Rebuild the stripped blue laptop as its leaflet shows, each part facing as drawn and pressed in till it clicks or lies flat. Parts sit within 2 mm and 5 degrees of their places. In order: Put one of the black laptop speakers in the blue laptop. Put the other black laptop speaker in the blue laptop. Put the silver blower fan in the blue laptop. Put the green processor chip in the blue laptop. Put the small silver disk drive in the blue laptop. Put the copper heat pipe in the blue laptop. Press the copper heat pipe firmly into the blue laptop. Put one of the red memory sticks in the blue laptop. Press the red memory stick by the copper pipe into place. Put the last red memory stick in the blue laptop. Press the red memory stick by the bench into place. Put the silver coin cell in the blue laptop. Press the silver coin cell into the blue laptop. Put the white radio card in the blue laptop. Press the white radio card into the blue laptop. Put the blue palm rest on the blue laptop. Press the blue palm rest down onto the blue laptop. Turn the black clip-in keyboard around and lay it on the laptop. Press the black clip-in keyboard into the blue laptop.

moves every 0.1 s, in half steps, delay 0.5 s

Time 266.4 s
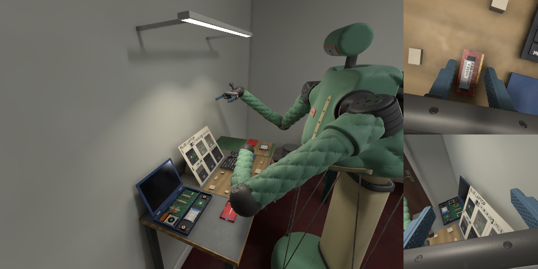C522 R531575589427514433432498573110e673642627 L544689508470595513541500591042e532621379

hold
L501496496502500500491
hold
L502498498500500500500
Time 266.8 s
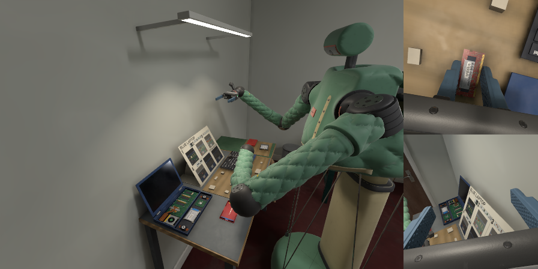C522 R531575589427514433432498573110e673642627 L544689508471595513541500591029e532622379

hold
L502494498
L500472498
L497448495
L482434485
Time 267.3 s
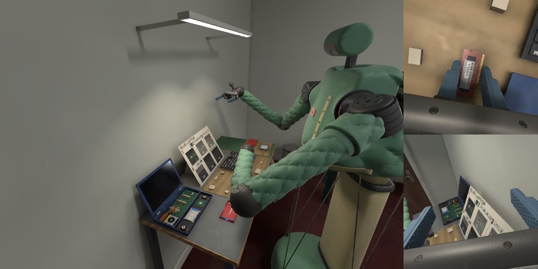C522 R531575589427514433432498573110e673642627 L544689508471595514541500591029e532622378

L460432474e482452471
L435454460502502500500e487450453
L419474449
L411486444502500502500
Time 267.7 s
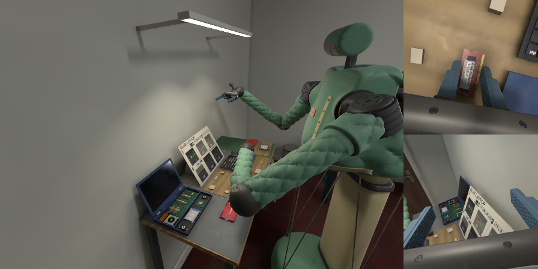C522 R531575589427514433432498573110e673642627 L544685508471595514542500591029e532621379

L408486441
L408488443502502502500e504466446
L409490444e504464450
L408492441
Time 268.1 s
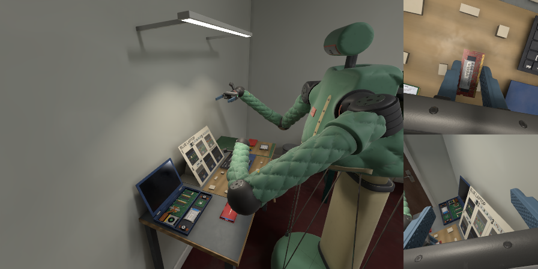C522 R531575589427514433432498573110e673641627 L533674502470594514542499591029e529612371

L411494444502500500500
L411496444502502500500
L408500441502502500500
L411502444e506482477
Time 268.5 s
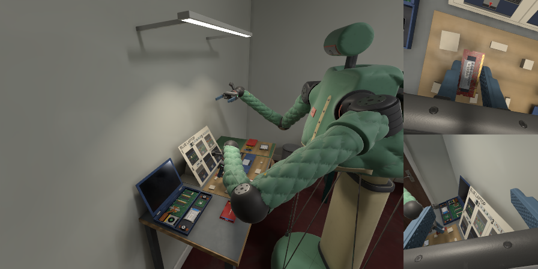C522 R531575589427514433432498573110e673642627 L513672490469594515543499590029e530605358

L411502444502502498500e503482482
L409504444503502496500e502486484
L408506443e502492490
L411508446502500498500e500496498
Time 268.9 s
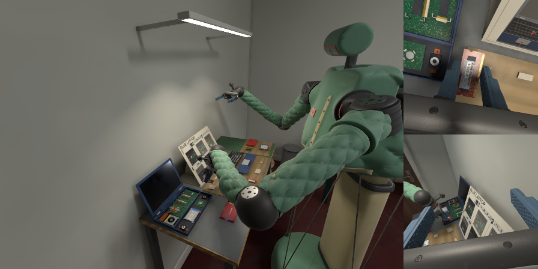C522 R531575589427514433432498573110e673642627 L493672477470594516544498590029e532599347

L411512444502500498500e500500502
L428526453502502498500e498510510
L449540466e498518516
L473548480502500500500
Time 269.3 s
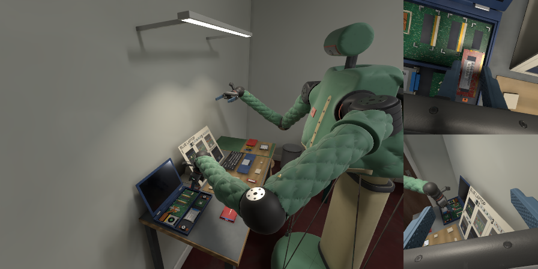C522 R531575589427514433432498573110e673642627 L473673466472594518545496589029e534595341

L491542493
L500524498
L502506498
hold
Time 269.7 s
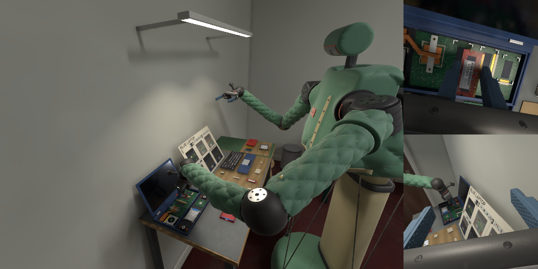C522 R531575589427514433432498573110e673642627 L456678455474595520546494589029e535594339

hold
hold
L502504498498500500500
L502508498
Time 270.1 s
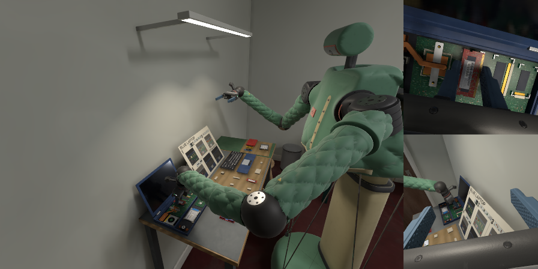C522 R531575589427514433432498573110e673642627 L453686454474594520545494589029e535598341

L502508498
L502506498
L502506498
L502508498
hold
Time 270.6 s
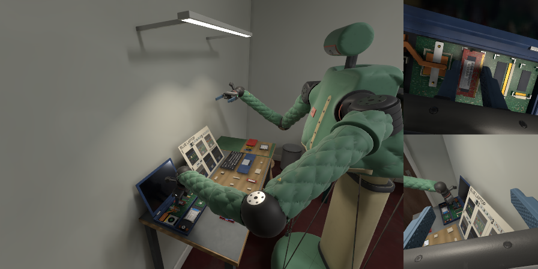C522 R531575589427514433432498573110e673642627 L453687454474595519545494589029e535598341

hold
hold
L503500496500502500510
L503498496500502500506
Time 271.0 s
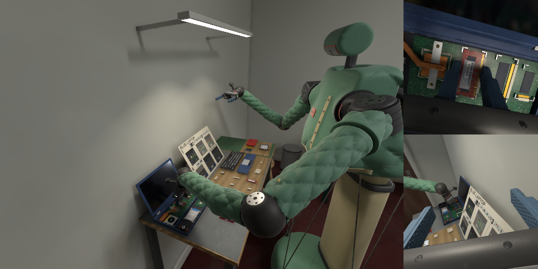C522 R531575589427514433432498573110e673642627 L453689454474595519545494589029e535599342

hold
hold
hold
hold
hold
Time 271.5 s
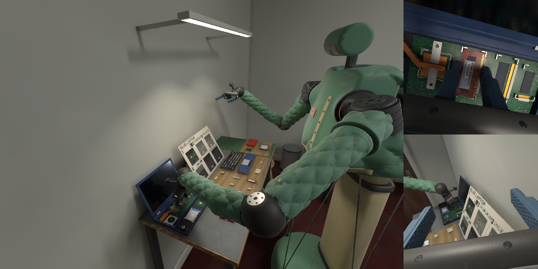C522 R531575589427514433432498573110e673642627 L454689454474595520546494589029e535600342

hold
L500488498
L500482498500500500465
L500484498498498502500
L500492498493498503500
L498498500493500503500
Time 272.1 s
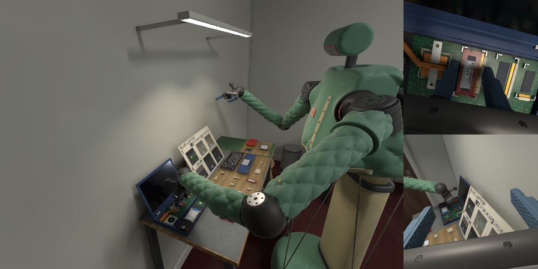C522 R531575589427514433432498573110e673642627 L454689454474595520546494589035e535599341

L498502500493500503500
L500506498
L503508496
L503510496
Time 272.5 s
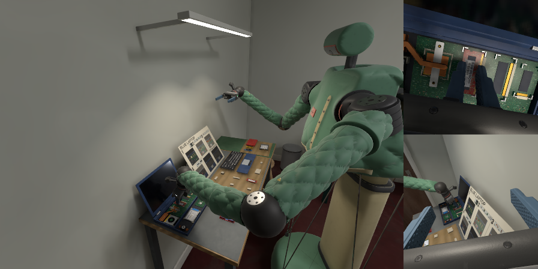C522 R531575589427514433432498573110e673642627 L453687453473595518545496589005e535598341

L503512496
L501518496
L501522496
hold
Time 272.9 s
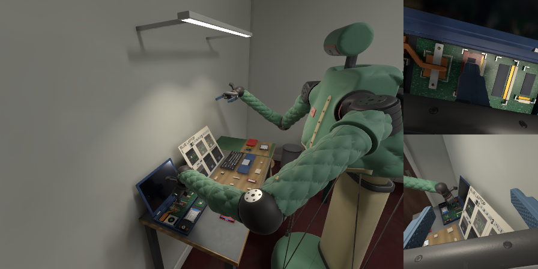C522 R531575589427514433432498573110e673642627 L453688454472595515545500589000e534598343

hold
L503496496
L504468499500500500540e491482503
L514432502500500502540
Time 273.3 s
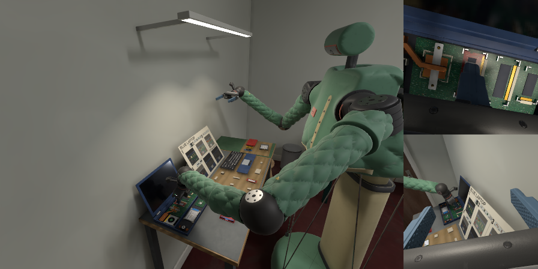C522 R532575589427514433432498573110e673642627 L453689454472595515545500589000e534599343

L533412509500500502540
L565432522500500500540
L592466532500502500500
L602486536
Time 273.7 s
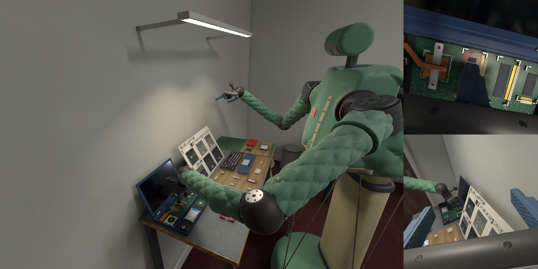C522 R531575589427514433432498573110e673642627 L453688453472595515545500589000e534599344

L604490536500502500500e499506506
L603492538500502500500
L603490538500502500500
L606490536500502500500
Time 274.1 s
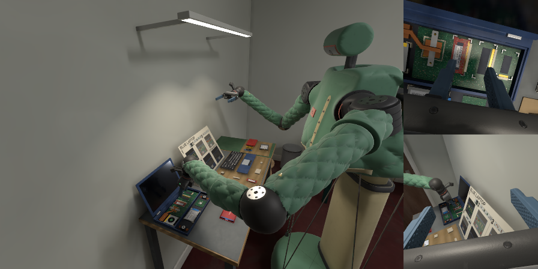C522 R532575589427514433432498573110e673642627 L463674457471595514546500589042e534592339

L604490536500504502500e495516519
L604494536e492516525
L604498536500502498500e492520529
L603500538
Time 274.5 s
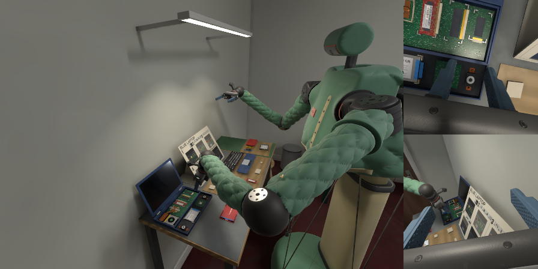C522 R531575589427514433432498573110e673642627 L484672466471594515547501588042e535594338

L603500538500502498500
L606502536500504498500
L604504536e490530549
L606506536498502498500
